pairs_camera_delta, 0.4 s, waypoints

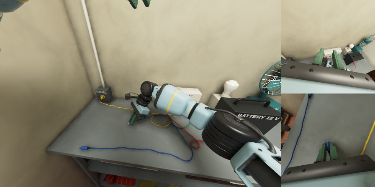R -49 153 518, -45 84 29, -42 -49 77, 12. L -2 -242 243, 47 0 88, 84 29 -45, 28. Base. Camera 1294, 0 -84 -55

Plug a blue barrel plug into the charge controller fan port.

R: position x=+53 y=-51 z=-21 rotation rx=-0.2 ry=+19.4 rz=+12.1 grip=-12 | L: position x=+0 y=+0 z=+0 | base forward=+0 left=+0 turn_left=+0.0
